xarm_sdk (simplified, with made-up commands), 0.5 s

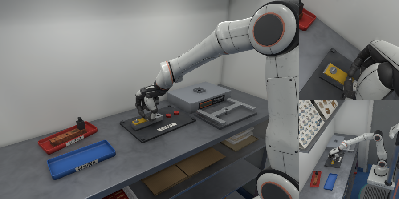R 662 97 46, 4 2 -100, 99 16 4, 0, tips 25 51 154, 26 83 157, 9 63 92, -14 60 82, -31 59 74. Base. Camera -151 450 531, 83 -38 -40, -43 -90 -3
arm.set_servo_cartesian([661.7, 96.5, 46.0, 177.6, -0.7, 99.0])
arm.set_gripper_position(1)
arm.move_thumb(24.6, 51.5, 154.4)
arm.move_index(25.5, 83.1, 156.8)
arm.move_middle(9.0, 62.9, 91.8)
arm.move_ring(-14.2, 60.0, 81.6)
arm.move_little(-31.1, 58.6, 74.1)
base.move(0.0, 0.0, 0.0)

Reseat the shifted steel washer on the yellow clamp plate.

arm.set_servo_cartesian([661.7, 96.4, 45.2, 177.7, -0.7, 99.0])
arm.set_gripper_position(64)
arm.move_thumb(24.5, 44.8, 154.3)
arm.move_index(24.7, 91.0, 156.3)
arm.move_middle(9.0, 61.9, 98.8)
arm.move_ring(-14.2, 57.0, 85.6)
arm.move_little(-31.1, 57.6, 76.1)
base.move(-0.2, 0.0, 0.0)
